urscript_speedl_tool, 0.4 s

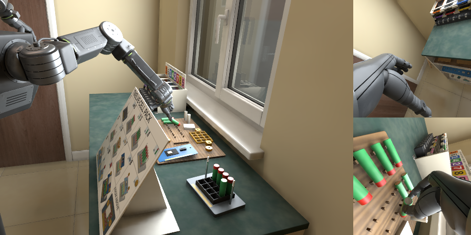R -7 444 1085, 44 88 14, -31 0 95, 7, tips 13 25 105, 14 52 105, 5 37 59, -8 35 52, -18 33 47. L -677 152 1160, 0 100 0, -28 0 -96, 81, tips 13 10 103, 18 -89 104, 3 -90 105, -11 -90 102, -24 -88 86. Base. Camera 500, 2 38 93, 100 -6 0

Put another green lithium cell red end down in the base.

speedl(in_tool([-0.053, 0.002, -0.023, 0.05, -0.15, 0.07]), a=5) # right
rq_move(255) # right
set_thumb([0.000, 0.000, 0.000]) # right
set_index([0.000, 0.000, 0.000]) # right
set_middle([0.000, 0.000, 0.000]) # right
set_ring([0.000, 0.000, 0.000]) # right
set_little([0.000, 0.000, 0.000]) # right
speedl(in_tool([0.000, 0.000, 0.000, 0.00, 0.00, 0.00]), a=5) # left
rq_move(0) # left
set_thumb([0.000, 0.000, 0.000]) # left
set_index([0.000, 0.000, 0.000]) # left
set_middle([0.000, 0.000, 0.000]) # left
set_ring([0.000, 0.000, 0.000]) # left
set_little([0.000, 0.000, 0.000]) # left
set_base([0.000, 0.000, 0.000])
